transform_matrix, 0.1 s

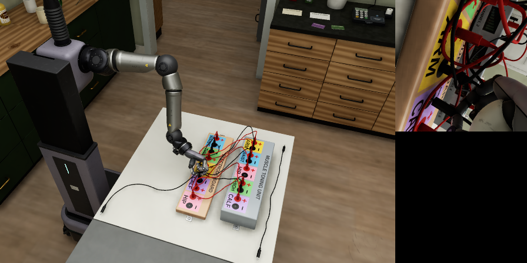R -107 -657 61, -77 -35 -53, 41 -91 1, 0, tips 14 30 89, 16 45 91, 6 36 57, -8 34 51. Base. Camera -954 -944 1185, 68 24 -69, 34 -94 1
matrix: 0.483 0.411 -0.773 -0.107 0.209 -0.912 -0.354 -0.657 -0.850 0.009 -0.526 0.061; gripper: 0.000; thumb: 0.014 0.030 0.089; index: 0.016 0.045 0.091; middle: 0.006 0.036 0.057; ring: -0.008 0.034 0.051
base: 0.000 0.000 0.000

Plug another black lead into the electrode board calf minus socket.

matrix: 0.486 0.409 -0.772 -0.107 0.214 -0.913 -0.348 -0.655 -0.847 0.004 -0.531 0.052; thumb: 0.015 0.034 0.088; index: 0.017 0.040 0.089; middle: 0.006 0.036 0.055; ring: -0.008 0.034 0.050
